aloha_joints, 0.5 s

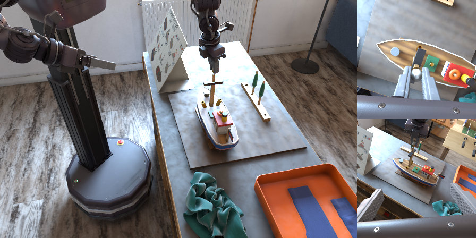R joints -15 64 28 133 -64 20 -136, 407 -178 483, 34 79 -52, 94 -21 28, 110. L joints 97 33 -115 85 -74 -3 25, 550 233 292, 9 18 -98, 89 -45 0, 17. Torso joints 925. Base. Camera 1011 -621 945, -43 58 -69, 81 59 -1
[1.694, 0.580, -2.011, 1.479, -1.287, -0.053, 0.430, 0.15, -0.254, 1.117, 0.482, 2.321, -1.119, 0.342, -2.372, 1.00, 0.925, 0.000, 0.000, 0.000]

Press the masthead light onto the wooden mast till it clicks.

[1.674, 0.574, -2.016, 1.466, -1.270, -0.063, 0.427, 0.00, -0.253, 1.118, 0.481, 2.321, -1.119, 0.342, -2.372, 1.00, 0.925, 0.000, 0.000, 0.000]
